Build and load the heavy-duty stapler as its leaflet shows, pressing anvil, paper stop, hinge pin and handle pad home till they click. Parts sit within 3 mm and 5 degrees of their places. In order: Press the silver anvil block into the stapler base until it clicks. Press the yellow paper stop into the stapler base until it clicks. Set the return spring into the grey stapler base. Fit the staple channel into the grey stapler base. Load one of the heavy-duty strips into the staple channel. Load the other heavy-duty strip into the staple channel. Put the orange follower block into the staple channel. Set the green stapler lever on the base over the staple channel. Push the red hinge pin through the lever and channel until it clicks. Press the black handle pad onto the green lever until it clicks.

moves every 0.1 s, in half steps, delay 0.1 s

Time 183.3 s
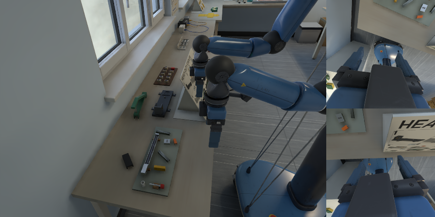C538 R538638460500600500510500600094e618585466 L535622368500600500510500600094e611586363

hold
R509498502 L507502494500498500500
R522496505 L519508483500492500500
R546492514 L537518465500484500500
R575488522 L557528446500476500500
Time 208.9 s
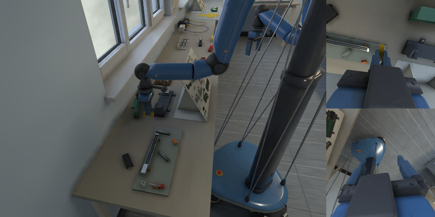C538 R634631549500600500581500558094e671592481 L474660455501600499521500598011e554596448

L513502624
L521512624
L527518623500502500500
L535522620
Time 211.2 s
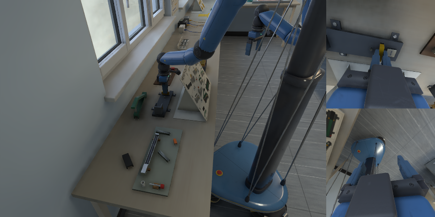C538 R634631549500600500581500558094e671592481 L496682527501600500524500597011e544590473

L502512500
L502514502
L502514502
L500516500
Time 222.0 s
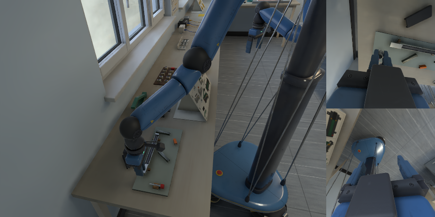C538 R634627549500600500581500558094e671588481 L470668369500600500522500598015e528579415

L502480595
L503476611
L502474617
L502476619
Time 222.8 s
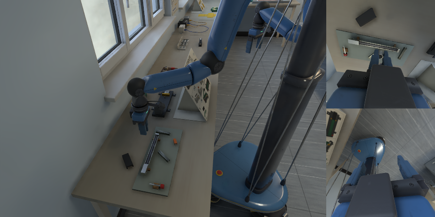C538 R634627549500600500581500558094e671588481 L472658419500600499522501598015e548592441

L511492622
L513498622
L515504621
L519510621
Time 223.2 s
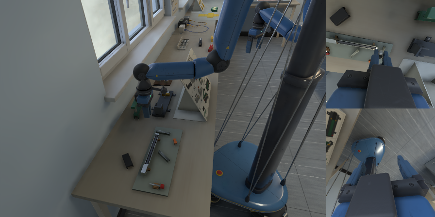C538 R634627549500600500581500558094e671588481 L475657446499600500523500597015e555593446

L521514620
L523520620
L524526618
L526530615
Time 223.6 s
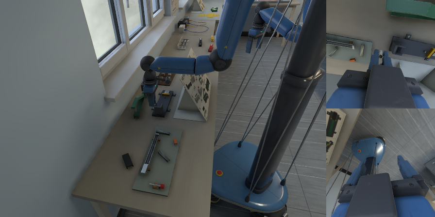C538 R634627549500600500581500558094e671588481 L480661472500600500523500597015e557593450

L528534615502502500500
L530538615
L530538613
L531536610
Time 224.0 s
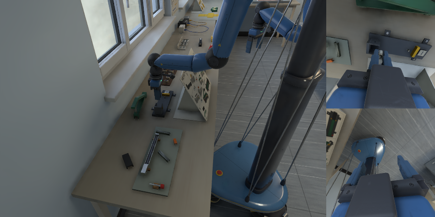C538 R634627549500600500581500558094e671588481 L487669496500600500524500597015e553592456

L528534605
L524528591
L519524574
L513522551
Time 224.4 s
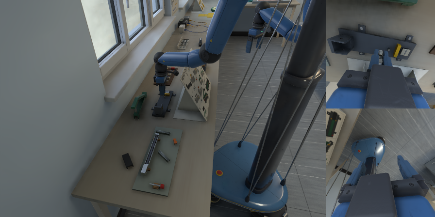C538 R634627549500600500581500558094e671588481 L493676516500600500524500597015e548590465

L507520527
L504514511
L501508504
hold
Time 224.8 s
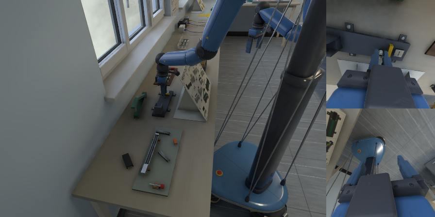C538 R634627549500600500581500558094e671588481 L494679520500600500524500597015e546588468

hold
hold
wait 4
L502506500
L504512499
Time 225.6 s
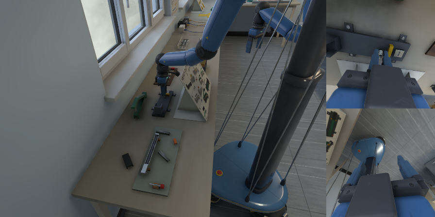C538 R634627549500600500581500558094e671588481 L494680520500600501524500597015e546588469

L504514499
L504514499
L502512500
L500512500
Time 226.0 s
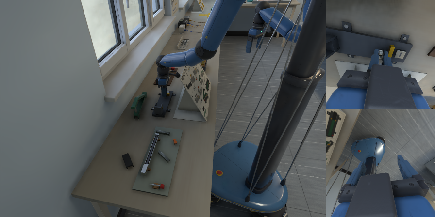C538 R634627549500600500581500558094e671588481 L494683520500600500524500597015e545588469

L498512500
L500510500
L500506500
hold
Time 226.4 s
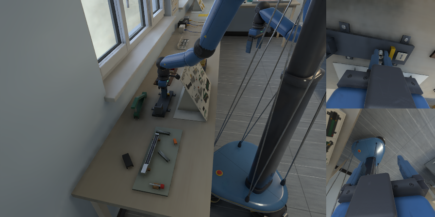C538 R634627549500600500581500558094e671588481 L494685520500600500524500597015e544587471

hold
L500500500500500500510
L502500500500500500509
hold
hold
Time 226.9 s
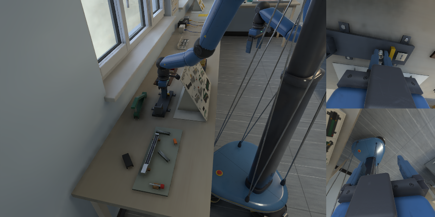C538 R634627549500600500581500558094e671588481 L494685520500600500524500597016e544587470

L500500500
hold
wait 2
L499484496
L498468488500496500500
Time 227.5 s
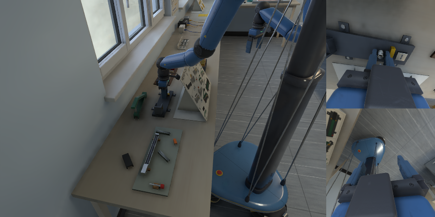C538 R634627549500600500581500558094e671588481 L494685520500600500524500597024e545588470

L495464460500486500500
L490462429500474500500
L486456405500464500500
L483452391498458500509
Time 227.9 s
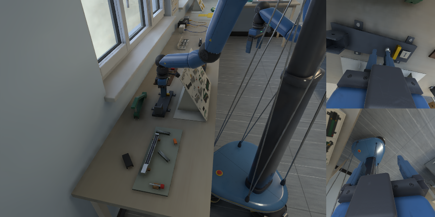C538 R634627549500600500581500558094e671588481 L493677509500600501510499600024e552592459

L482450385498456500500
L482452383498456498500
L482456381498456498500
L481462379498456500500
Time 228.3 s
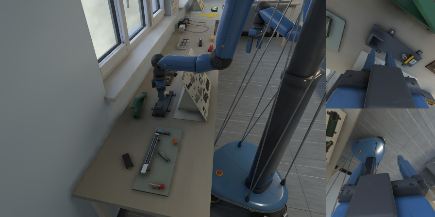C538 R634627549500600500581500558094e671588481 L488666484500600500477500597033e561594450

L483470377498454500500
L481478375498452500500
L480490374498452500500
L480500374498454500500
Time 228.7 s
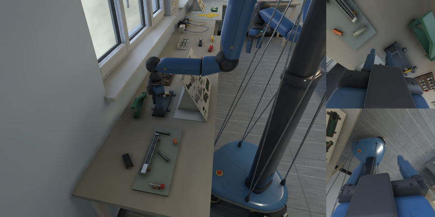C538 R635627549500600500581500558094e671588481 L484660457500600500445499584033e563594447

L480510374498454500500
L481518375498452498500
L481526375498452498500
L479530376498454500500
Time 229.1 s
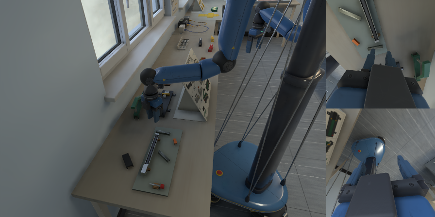C538 R634627549500600500581500558094e671588481 L480663430500600500420500559033e556593444

L482532381498456500500
L483534389498458500500
L487542415498468500500
L492550444498480500500
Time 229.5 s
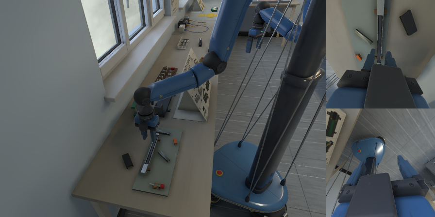C538 R634627549500600500581500558094e671588481 L476670405500600500405500531033e545590436

L497546470498490500500
L498534488
L499520496
L500508498
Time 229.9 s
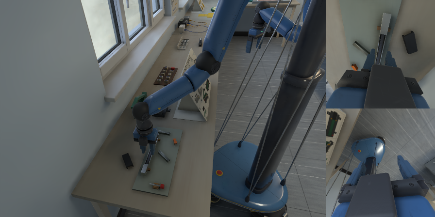C538 R634627549500600500581500558094e671588481 L475679400500600500403501525033e540588432

L502504500500498500500
hold
L500500500
hold
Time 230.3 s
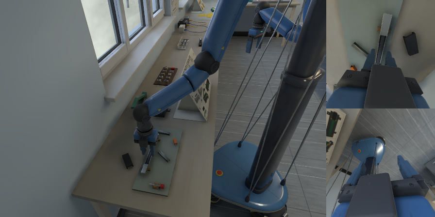C538 R634627549500600500581500558094e671588481 L475680400500600500403500524033e540588432

hold
L500508502
L502518502
L502526500502500502500
L500528500
